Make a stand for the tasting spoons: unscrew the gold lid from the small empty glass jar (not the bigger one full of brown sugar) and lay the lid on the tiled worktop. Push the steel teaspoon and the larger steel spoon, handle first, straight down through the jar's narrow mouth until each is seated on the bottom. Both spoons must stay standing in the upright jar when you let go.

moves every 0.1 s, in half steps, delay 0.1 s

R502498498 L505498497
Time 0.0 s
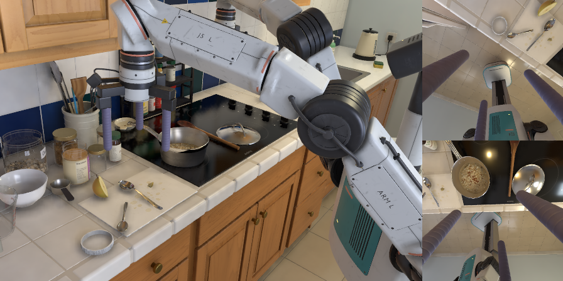C526 R516591575500600500489500599116e562542489 L470594433500600500489500599116e558557397

R495502493 L506508501504500501500
R484508487502500502493 L507524509512500502497
R469516477501498504500 L509540518518500503500e515480468
R457522468501498506500 L510552524526500502500e512478451
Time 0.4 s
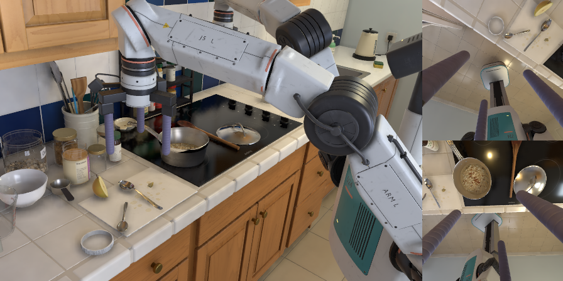C526 R514593574499600500489500599114e562542488 L470598435499600505489495599113e559555395

R449526467501500506495 L511558532530500503497e513480447
R441530464503500507500 L512560535534500504500
R436534461503498507500e472522475 L516564539538500504500
R432536456503498507495e470526475 L516564539542500505500
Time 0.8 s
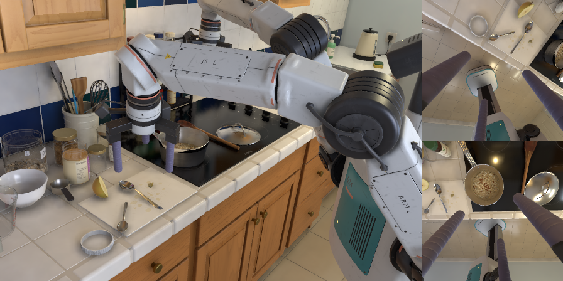C526 R501600566495600502488498599103e558545483 L472612443497596528489472595110e563550384

R425540453503498509500e472526475 L516562539546500506500
R419542450502496511494e470526475 L518558538548500506495
R419542450502498511500e469528477 L519552532548500506500
R419542450502498511494e469530477 L520544528548500504497
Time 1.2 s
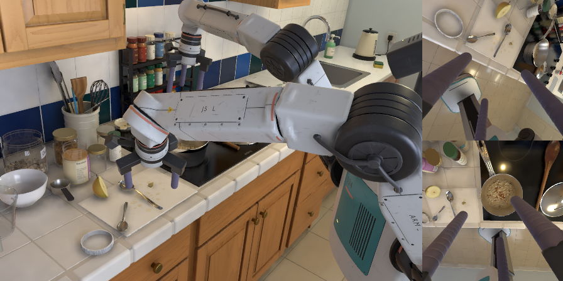C526 R483609556489599503486495599092e552550477 L475626452493581558491441580105e563550368

R419542450502498511500e469532481 L519536521548500504500
R419542450503498509495e468534483 L516526513542500505500
R419542450503498509500e468536483 L515518507534500504500
R419542450502498511497e468536485 L512510504522500502500
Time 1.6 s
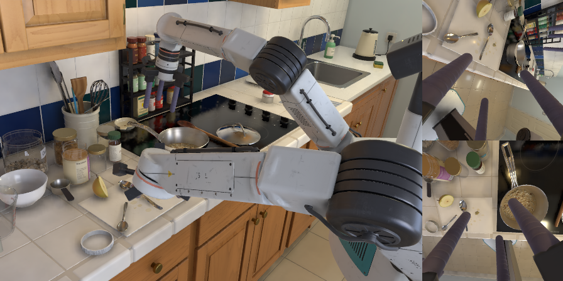C526 R465619545483598505485493599082e546557472 L479633456491558581494418558102e557561348

R421542452502496511500e470536487 L506504501510500500500
R420544456502496511500e467540492 L504498501504500501500
R419546462502498511500e464542498 L504498503
R419548472502498511500e460546508
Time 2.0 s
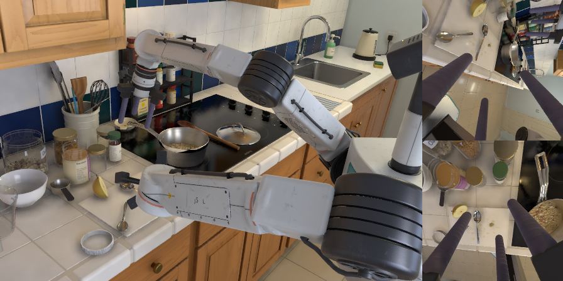C526 R446630534476597506484490598079e540565469 L480634457490551585494414551102e555567341

R419552488502498511500e454550521
R420554503502498511500e452552533
R425552514502498511500e455552539
R440544516501498508500e461548538
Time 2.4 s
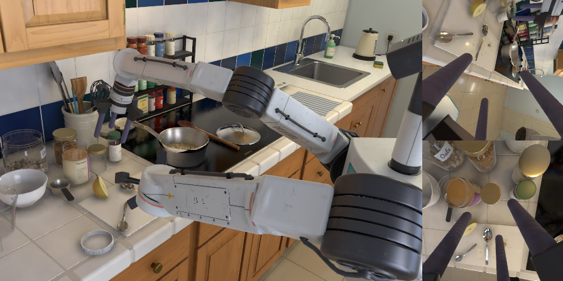C526 R428642532470595507483487598079e531575472 L480635457490551585494414551102e555567341

R459528513501498506500
R478512509
R494502501
hold
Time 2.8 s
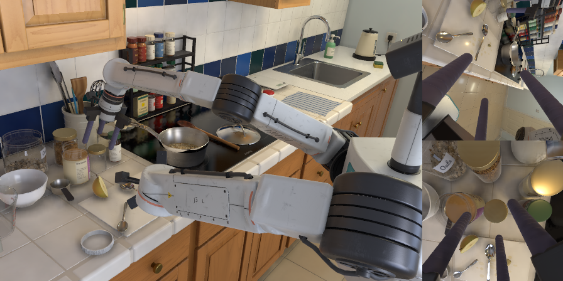C526 R419648534467594507482486597079e525582478 L480635457490552585494414551102e555567341

hold
R504498501
hold
L502498498
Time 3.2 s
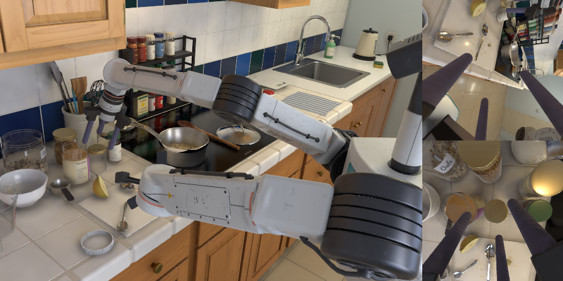C526 R420648534467594507482486597079e525582478 L480635457490552585494414551102e555567341

R506494499 L504496499
hold
hold
hold
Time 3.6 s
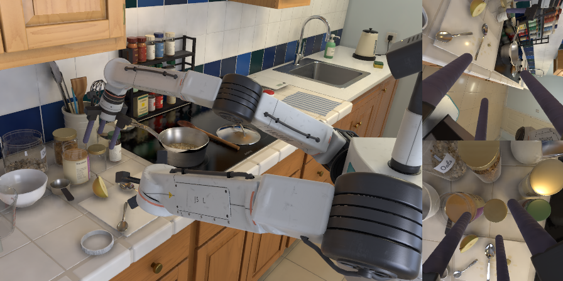C526 R420648534467594507482486597079e525581478 L480634457490552585494414551102e555567340

R500506500
R500516502
R497528504
R495538505
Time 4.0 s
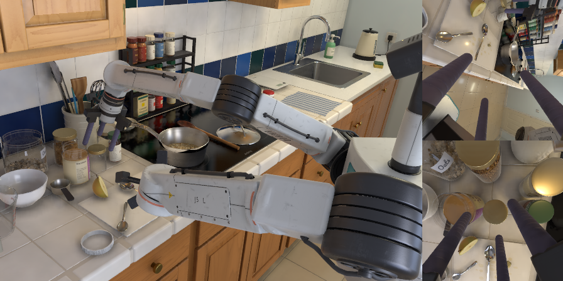C526 R419650535467594507482486597079e525582478 L480634457490552585494414551102e555567340

R493542505
R493538505
R497528504
R500518502 L504498499
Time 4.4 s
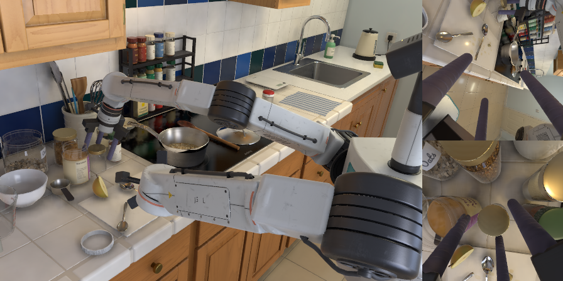C526 R417660536467594507482486597079e522586480 L480634457490552585494414551102e555567340

hold
R502500498
hold
R502498498500500502471
Re494514499
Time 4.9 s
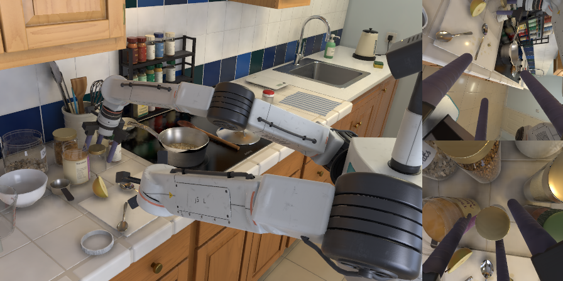C526 R417662536467594507482486597079e522588480 L480634457490552585494414551102e555567340

hold
hold
hold
hold
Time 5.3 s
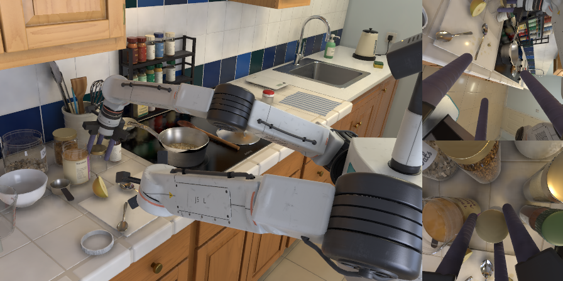C526 R417661536466594507482486597056e522588480 L480634457490552585494414551102e555567340

hold
R502500498500500500490
hold
hold
hold
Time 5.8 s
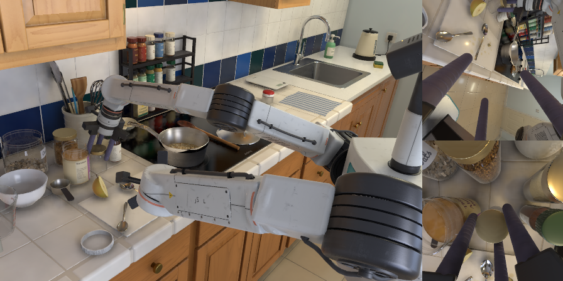C526 R417661536467594508482486597055e522588480 L480634457490552585494414551102e555567340

hold
R505490497 L506500499508500501497
R509478495 L509504497516500501496
R520454489 L513508492528500503500
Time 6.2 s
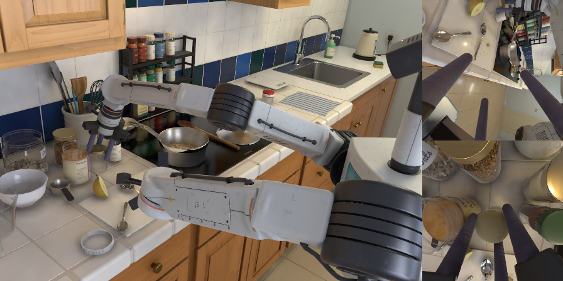C526 R417660536467594507482486597055e522588479 L481635457490548587495412548102e555569339

R536438482 L522510488540500505495e482598424
R554432470498502498500 L526510476546500506500e489610423
R566438458494504497500 L527508470546500506497e494620428
R572452443485508493500 L527508462548500504500e503620436
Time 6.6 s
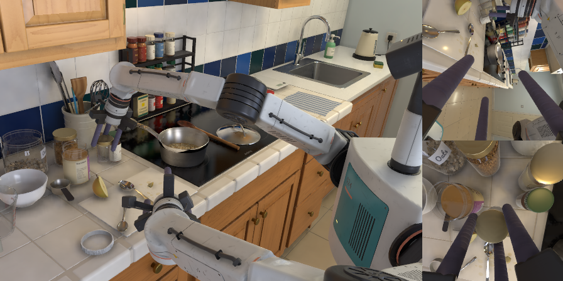C526 R426648531467594507483487598055e527580473 L485637454489521597498402521092e552587324

R573466429477510490500e546444481 L526508454550500504500e509610447
R570478419472512487500e552432505 L525508445548500506500e513596458
R571484415470514487500e555426521 L529506438548502506495e518588466
R572484411468514486500e558428532 L530508432548502506500e521590469
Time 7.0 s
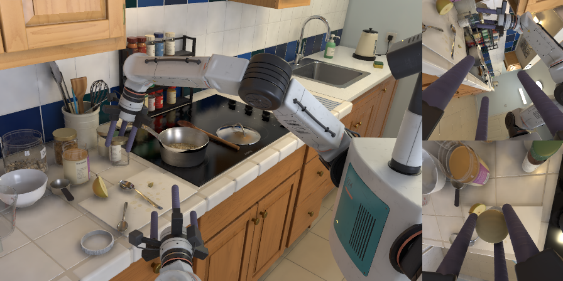C526 R441642515473596493491505600055e539566467 L490639443489485598502401486087e555610311

R570482406466514486500e558432538 L529508426546500506500e525588474
R571482404466514486500e554446529 L525508435536500504500
R573482405466514486500e548460514 L518506454526500502500
R572480407466514486500e546468506 L510502477516502503500
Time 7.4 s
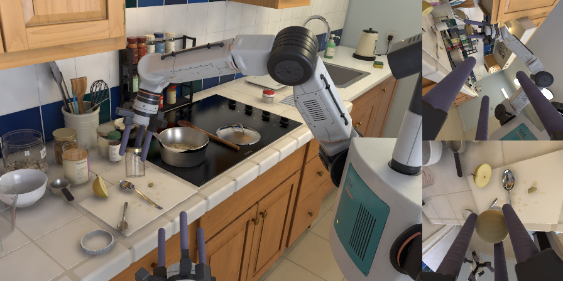C526 R457639495480594473504529596055e554551472 L495641428489457590505410458087e561627304

R570480408464514486500e546472506 L505500493506502501500
R570480408464514486500e545472508
R570480406466514486500e547474508
R570480406466514486500e547474510
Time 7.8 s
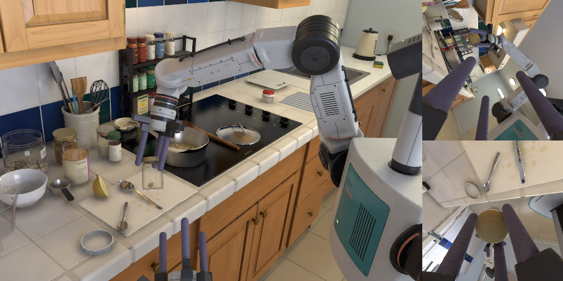C526 R472635475485586452518551584055e566543472 L496642426490453588505412453087e562630304

R568482408465514488500e547478512
R565486414467514488500e542482513
R562494419470512487500e534486514
R547498437475510490500e520490514
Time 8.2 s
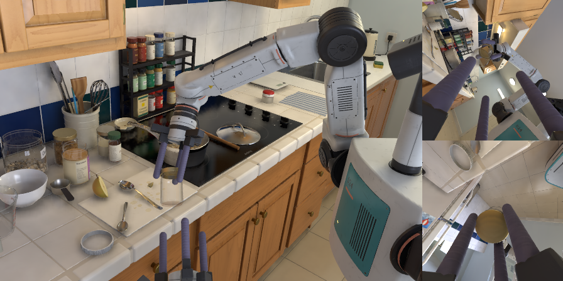C526 R487632455485574434532566568055e578538473 L496642426490453588505412453087e562630304

R531502459483506493500e506494511
R518502479488502496500e497498508
Re495500505
hold
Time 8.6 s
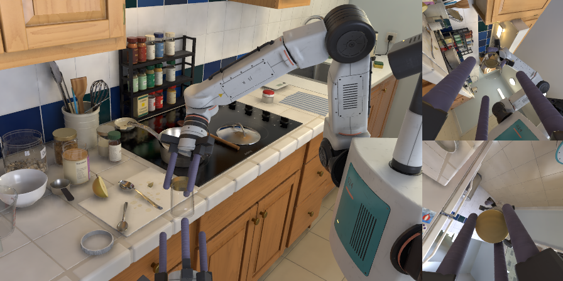C526 R493633447486567427538572559055e582536474 L496642426490453588505412453087e562630304

hold
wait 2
L502498502
R500498502
hold
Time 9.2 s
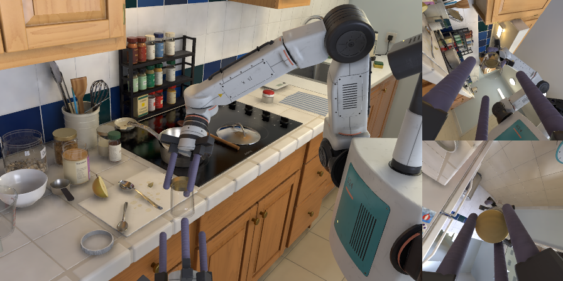C526 R492633447486567427537572559055e582536475 L496642426490453588505412453087e562630304

hold
hold
L502492512
L500486524500500500496
L496478538
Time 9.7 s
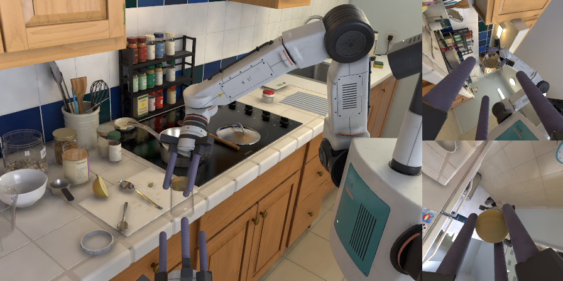C526 R492633447486567427537572559055e582536475 L496641427490453588505412453087e562630304

L496472548500500500491
L497470552
L498472548
L498480536
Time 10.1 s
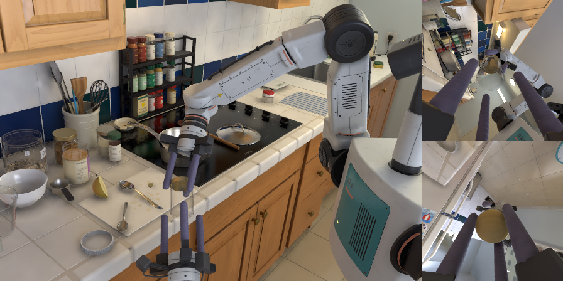C526 R492633447486567427537572559055e582536475 L495636436490453588505412453078e557629308

L500486526
L500492512
L501496504500500500497
L504498501500500500497
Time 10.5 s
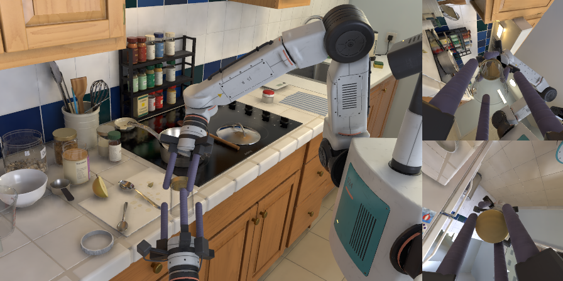C526 R492633447486567427537572559055e582536475 L494633442490453588505412453078e554629311

hold
L502498500500500500466
hold
hold
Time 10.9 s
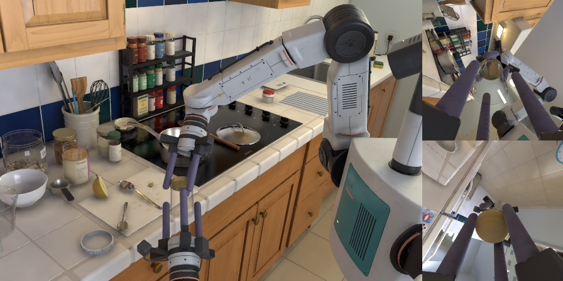C526 R492633447486567427537572559055e582536475 L494633442490453588505412453060e554629311

hold
hold
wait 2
R503502505502502500513
hold
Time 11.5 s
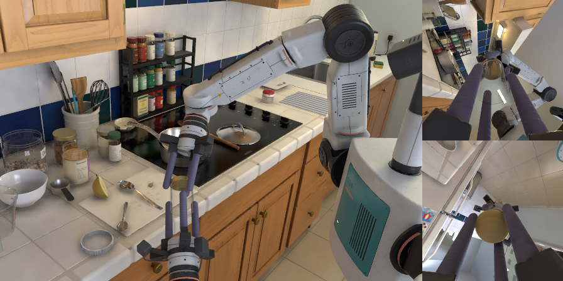C526 R492633447486566426537572558055e582536475 L494633442490453588505412453054e554629311

L502496500
R502500502
hold
hold
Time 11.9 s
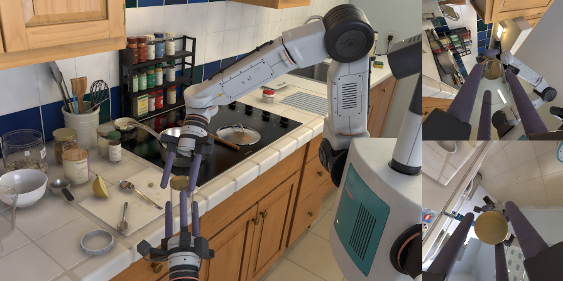C526 R492633447486567427538572558068e582536475 L494633442490453588505412453054e554629311

R502498502500500500510
hold
R504498503496496497500
R506494503489490494500
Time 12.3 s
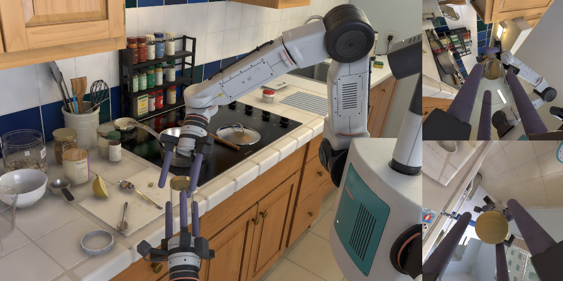C526 R492633447486567427538572558078e582536475 L494633442490453588505412453054e554629311

R506490503481484491495
R505488505474478486500
R505488507472478485496
R505490507478484488500e445520562
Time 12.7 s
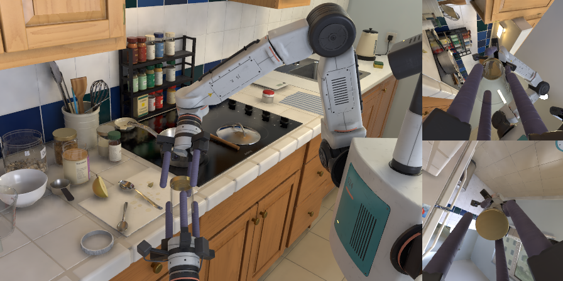C526 R493631447499557418537576553073e573537488 L494633442490453588505412453054e554629311

R505492505487490494471e464516533
hold
hold
R504496499498500500500
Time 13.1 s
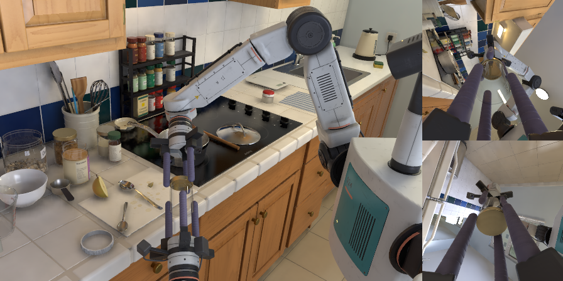C526 R493630448510548413537580548056e566540497 L494633442490453588505412453054e554628311

hold
hold
R502498500496486524500 L502498502504512478500
R504496501494474548500e492504501 L502498500506526452500e493488507
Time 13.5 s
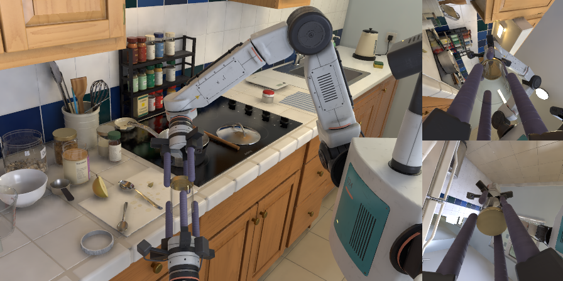C526 R493630448510548413537580547055e566540497 L494633442490453588505412453054e554628311

R504496501493464566500 L502498500507536432500
R504496501491458576500e492504499 L502498500509540424500e490482509
R504496503492458572500 L502498502508538428500
R504496503490460569500e490504500 L502498502508538430500
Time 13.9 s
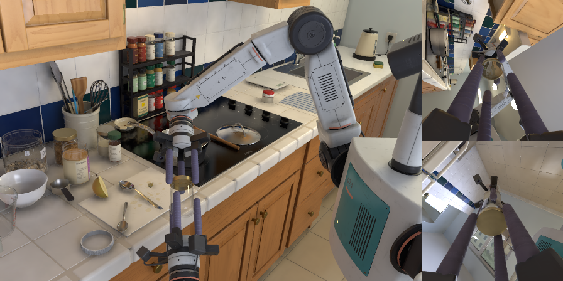C526 R493630448509548413489588547055e566540496 L494633442490453588457422453054e553625312

R504496503490460569500 L502500500508540430500
R504496501492460570500 L502500500508540430500
R504496503493460568500e489506502 L502498500507538432500
R504496503493458568500 L504498501507538432500
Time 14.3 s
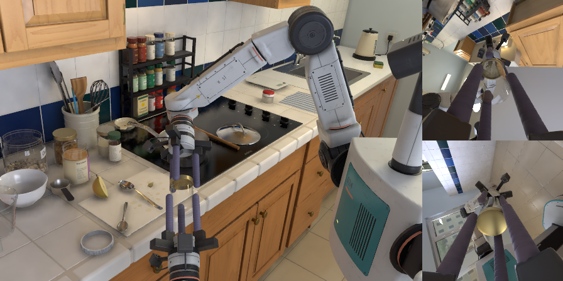C526 R493630449508548413434568531055e567539496 L494633442490453588413461469054e552623313

R504496503492458570500e488506500 L504500501508540430500
R503496505492460570500 L502500500507540432500
R503496505493460568500e488506500 L502500498507540432500
R503496505493458568500 L502498498508540430500
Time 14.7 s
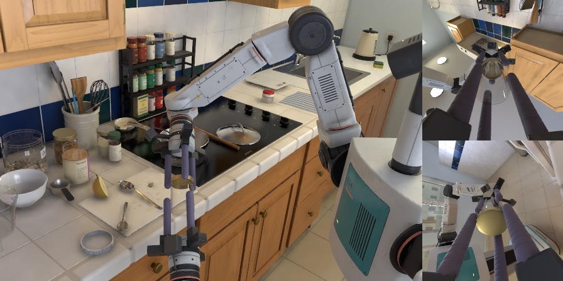C526 R493630449508547412403524504055e566539496 L494633442489453587401514495054e552622313

R503496505493458568500e488506498 L502498498508538430500
R503496505492460570500 L502498498507538432500
R503496505494460570500e492504499 L503498496507540432500
R503496505496464562500 L502498498506536438500
